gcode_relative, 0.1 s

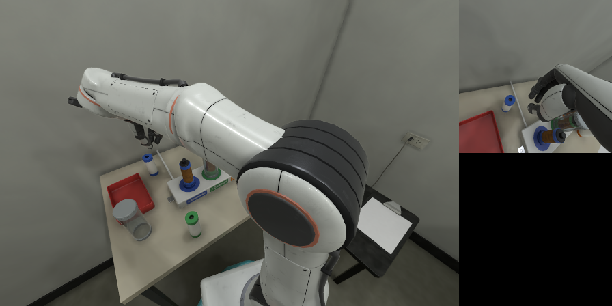R 588 271 211, 9 11 -99, 89 -46 3, 10, tips 22 51 176, 33 83 178, 9 82 177, -14 57 93, -30 55 84. Camera 22 134 609, 72 -21 -67, -28 -96 0

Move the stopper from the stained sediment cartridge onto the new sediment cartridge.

G91 G1 X-10.0 Y-11.4 Z4.7 A-0.8 B-0.1 C3.6 S13.8
